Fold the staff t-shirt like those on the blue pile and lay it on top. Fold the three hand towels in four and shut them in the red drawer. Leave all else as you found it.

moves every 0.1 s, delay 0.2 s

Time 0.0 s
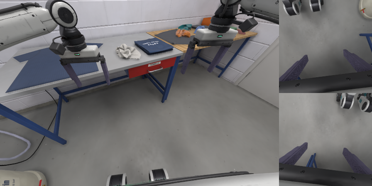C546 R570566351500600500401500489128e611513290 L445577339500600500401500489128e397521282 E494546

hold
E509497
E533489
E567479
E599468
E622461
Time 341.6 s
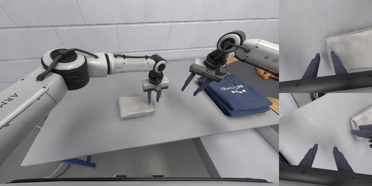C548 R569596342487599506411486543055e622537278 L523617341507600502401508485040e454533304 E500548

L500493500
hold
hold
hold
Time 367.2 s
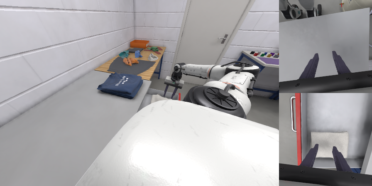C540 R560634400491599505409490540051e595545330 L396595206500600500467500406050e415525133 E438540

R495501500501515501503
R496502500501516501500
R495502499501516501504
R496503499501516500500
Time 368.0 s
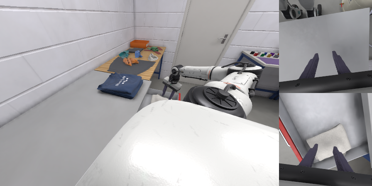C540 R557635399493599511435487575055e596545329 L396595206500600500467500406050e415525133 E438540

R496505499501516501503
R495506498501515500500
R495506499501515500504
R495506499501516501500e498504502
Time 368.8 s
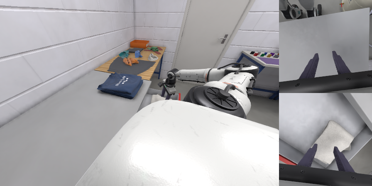C540 R553640398498599516478484596059e595545330 L396595206500600500467500406050e415525133 E438540

R496511498501516500500
R496516499501515501500e493504508
R497522498501515501500
R497526499501514500500e486497515
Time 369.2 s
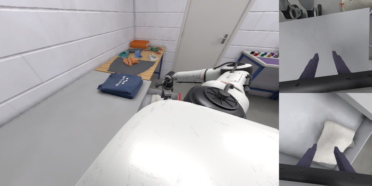C540 R551645397502598518503482598062e593545333 L396595206500600500467500406050e415525133 E438540

R497528499501512500500e480490521
R498525499501509500500e479490521
R499518499501506500500e483494516
R499508500
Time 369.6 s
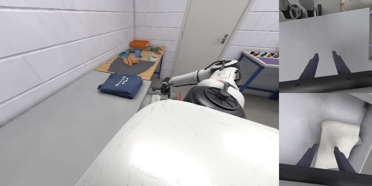C540 R549658397505598519525481595062e584543342 L396595206500600500467500406050e415525133 E438540

R500502499500501500500
hold
hold
hold
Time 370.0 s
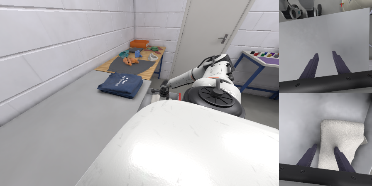C540 R549660397506598519529480594062e582542344 L396594206500600500467500406050e415525133 E438540

R500501500
R500502500
hold
R500501500
R500501500
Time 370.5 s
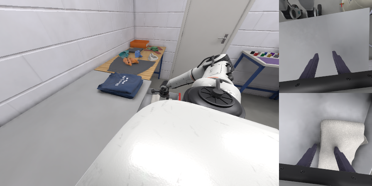C540 R549660396506598519529480594062e581542344 L396594206500600500467500406050e415525133 E438540

R500502500
hold
hold
R500501500
R500502500
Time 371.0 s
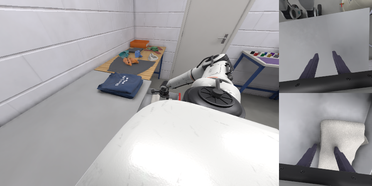C540 R549661397506598519529480594062e581542344 L396594206500600500467500406050e415525133 E438540

hold
hold
R501502500
R501502501500500500493
R501501502
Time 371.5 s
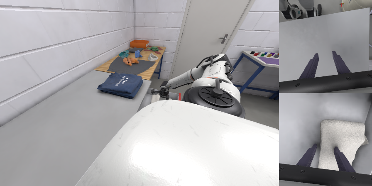C540 R549661397506598519529480594062e581542345 L396594206500600500467500406050e415525133 E438540

R501501503501500499486
R501501503503500499500
R501501503503500499490
R502501504503500499490
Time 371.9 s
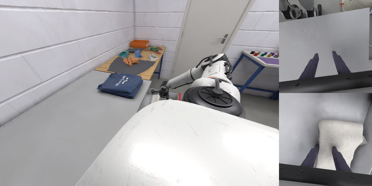C540 R550661398507597522529477593048e580542345 L396594206500600500467500406050e415525133 E438540

R501502504504500499494
R501501505505500499500
R502501504505500498492
R502501504506500497500
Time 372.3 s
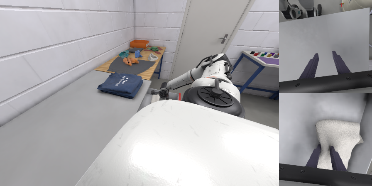C540 R550661399508596527528472592033e580541345 L396594206500600500467500406050e415525133 E438540

R502501504508500497492
R502501504510500497500
R501501504511500497490
R500501504507500498500
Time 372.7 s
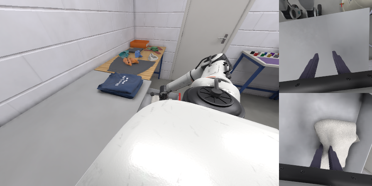C540 R551661401512592537527461588019e580541345 L396594206500600500467500406050e415525133 E438540

hold
R500501502
hold
R500502502500499500490
hold
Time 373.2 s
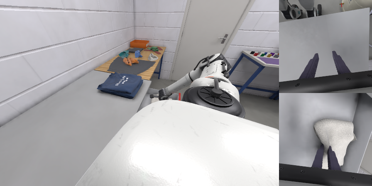C540 R551661402514588545526453584014e579542346 L396594206500600500467500406050e415525133 E438540

R500502501500500500495
R500502500500500500494
R499502500500500500494
R500502501
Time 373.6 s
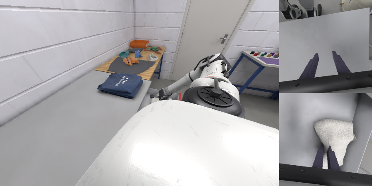C540 R551661402514588545526452584012e579542346 L396594206500600500467500406050e415525133 E438540

hold
hold
R500503501
hold
hold
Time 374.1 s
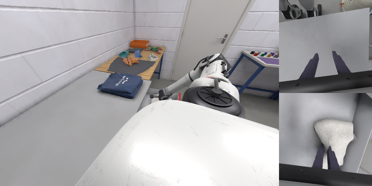C540 R551661402514588546526452584012e579542346 L396594206500600500467500406050e415525133 E438540

R500498502498500501500
R501492503497500501500e505496497
R501485505496500501500e509492494
R502479505495500502500e510490493 Le500499500
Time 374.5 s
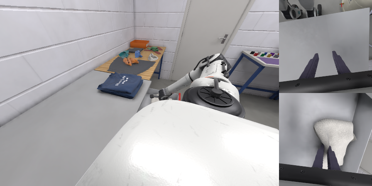C540 R551660402514588545526453584012e580542345 L396594206500600500467500406050e415525133 E438540

R502475506494500502500e511489491 Le500500500
R502472507494500502500e511491490
R502471506493500502500
R502471505493500503500
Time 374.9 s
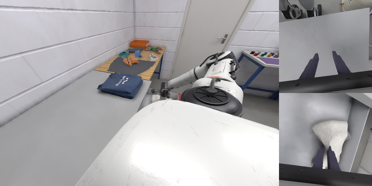C540 R552652404512592538527460588012e584538342 L396595206500600500467500406050e415525133 E438540

R502470505493500502500
R502470505492500502500
R501470505492500502500
R501471504493500502500
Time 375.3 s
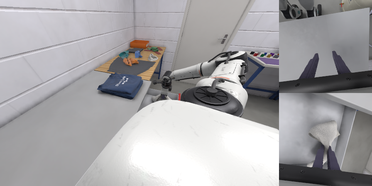C540 R553640407509596528528470591012e588537338 L396596206500600500467500406050e415525133 E438540

R501474503494500502500e501504499
R501478503494500502500
R501483502495500501500
R500488501497500501500
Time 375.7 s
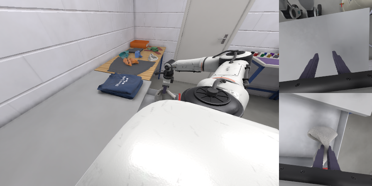C540 R553625409505598517529482594012e589536337 L396595206500600500467500406050e415525133 E438540

hold
R500498500499500500500
R500500500
hold
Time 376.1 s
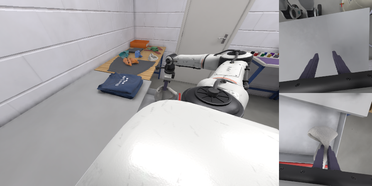C540 R553621409503599513529486595012e589536338 L396595206500600500467500406050e415525133 E438540

hold
hold
hold
hold
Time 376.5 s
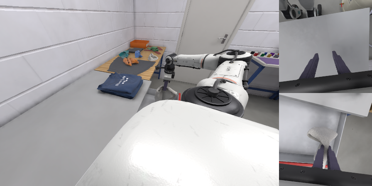C540 R553621409504599513529487595012e588536338 L396595206500600500467500406050e415525133 E438540

hold
hold
hold
hold
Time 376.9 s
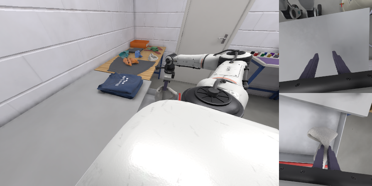C540 R553621409504599513529487595012e588536338 L396595206500600500467500406050e415525133 E438540

hold
hold
hold
hold
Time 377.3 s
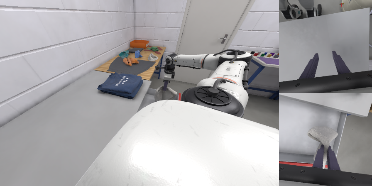C540 R553621409504599513529487595012e588536338 L396595206500600500467500406050e415525133 E438540

hold
hold
hold
hold
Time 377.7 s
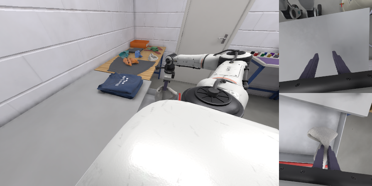C540 R553621409504599513529487595012e588536338 L396595206500600500467500406050e415525133 E438540

R502500506501500499500
R503501513503500499500
R504502518505500499500
R504504519507500498500
